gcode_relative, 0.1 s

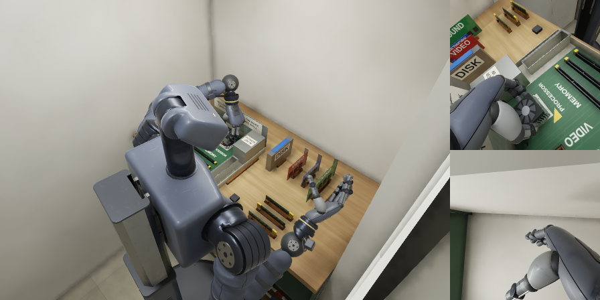R 422 -193 341, 44 58 68, 82 -57 -5, 96, tips 15 -12 123, 21 106 124, 4 106 125, -13 107 122, -28 104 102. L 452 362 100, -19 26 -95, 4 97 26, 48, tips 15 -16 124, 23 -81 125, 6 -76 125, -10 -43 56, -22 -42 51. Base. Camera -167 -499 1088, 40 57 -72, 81 -59 -2

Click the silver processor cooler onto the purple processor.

T2 G91 G1 X0.1 Y0.6 Z-4.2 A1.1 B0.7 C-0.7 S32.8
